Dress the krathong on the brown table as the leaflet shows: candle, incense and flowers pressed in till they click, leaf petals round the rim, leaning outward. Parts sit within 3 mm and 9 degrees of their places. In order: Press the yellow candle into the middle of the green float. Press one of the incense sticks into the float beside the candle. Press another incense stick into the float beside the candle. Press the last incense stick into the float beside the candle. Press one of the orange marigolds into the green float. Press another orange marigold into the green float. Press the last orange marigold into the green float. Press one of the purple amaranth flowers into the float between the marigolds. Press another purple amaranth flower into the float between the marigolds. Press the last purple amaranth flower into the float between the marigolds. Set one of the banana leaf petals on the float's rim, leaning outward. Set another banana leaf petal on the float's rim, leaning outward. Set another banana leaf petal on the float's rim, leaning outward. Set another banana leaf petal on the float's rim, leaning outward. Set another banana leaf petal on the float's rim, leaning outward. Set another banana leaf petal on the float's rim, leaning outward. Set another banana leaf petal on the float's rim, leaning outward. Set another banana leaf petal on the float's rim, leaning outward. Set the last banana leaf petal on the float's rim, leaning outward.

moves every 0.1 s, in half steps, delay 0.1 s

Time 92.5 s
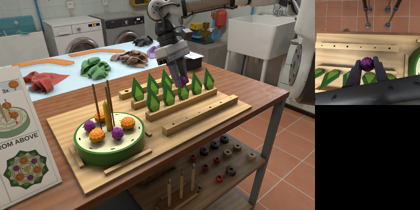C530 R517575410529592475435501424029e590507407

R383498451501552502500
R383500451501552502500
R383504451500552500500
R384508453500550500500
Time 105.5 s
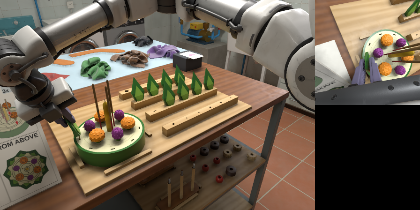C530 R443580369509586550586468541011e509505390

R500480500
R500504500
hold
hold
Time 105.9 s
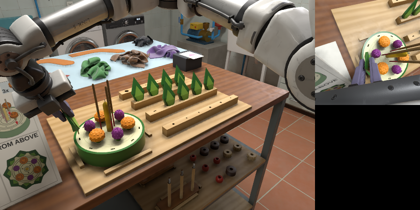C530 R443577370509586550586468541011e510503390

hold
R499508498
R499516498
R501520497
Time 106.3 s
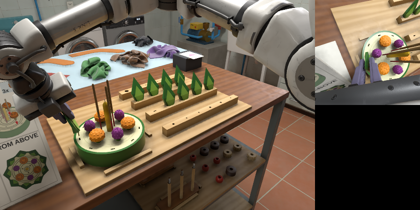C530 R443578369509586550586468541011e510503390

R502516499
R500514500
R498510501
R500506500
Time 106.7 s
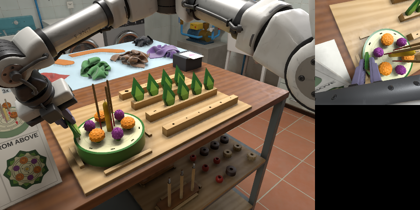C530 R443581369509586550585468541011e509505390

hold
hold
hold
R498508501
R498516501
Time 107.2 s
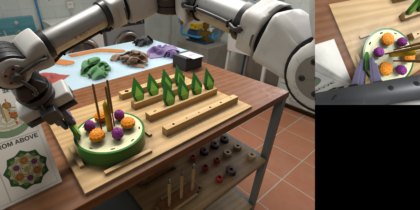C530 R443582369509586550586468541011e509505390

R498518501
R498514501
R501510502
R501508502
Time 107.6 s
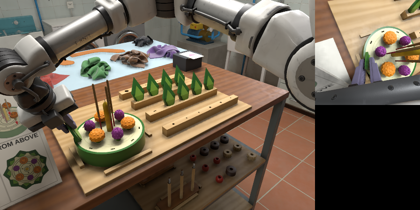C530 R443585369509586550585468541011e508507390

hold
R498504501
hold
hold
R498504501500500500514
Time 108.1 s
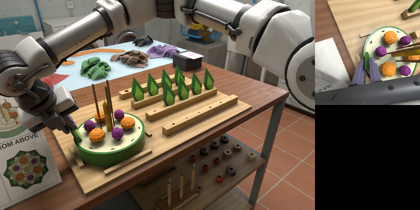C530 R443586369509586550585467541011e508507390

R498504501500500500512
hold
hold
hold
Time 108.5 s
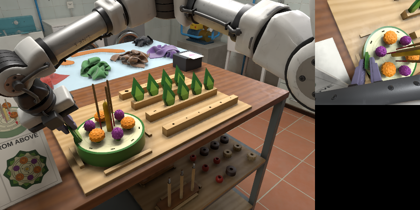C530 R443586369509586550585467541020e508508390

hold
R500488493
R498470482
R498448472500504500500
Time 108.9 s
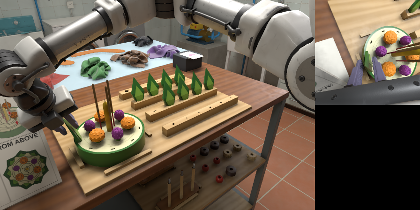C530 R443585368509586550585467541023e508507390

R500430468500514500500
R514416486500526500500
R532410512497540499500
R551416543497550499500
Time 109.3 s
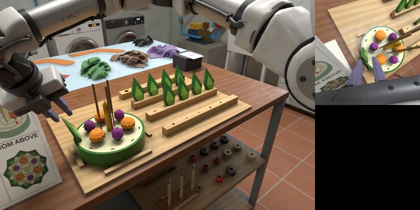C530 R444569364515586549590468529023e507501387

R562430567499552498500
R566446581499552498500
R569460588499552498500
R571476595500552500500
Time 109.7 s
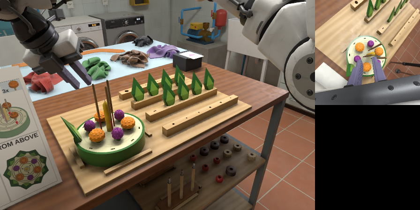C530 R457556378532587538595468495023e518494392

R571486595500550500500
R574498595497548499500
R574508595497546499500
R574518595500544500500
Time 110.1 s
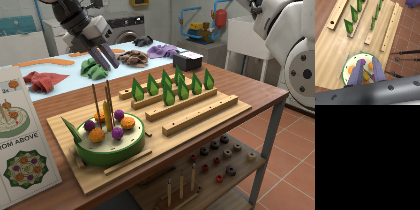C530 R472554398543587524587468462023e533492399

R573528591500542500500
R575540587500542500500
R576550581500540500500
R576562570500536500500
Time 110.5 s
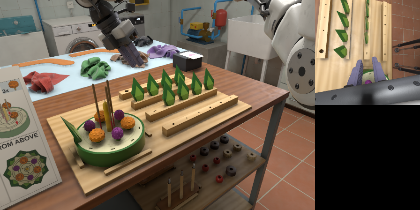C530 R487560417548587509571468437023e547495405

R571574551500530500500
R559572530500522500500
R541560514
R521538503500504500500
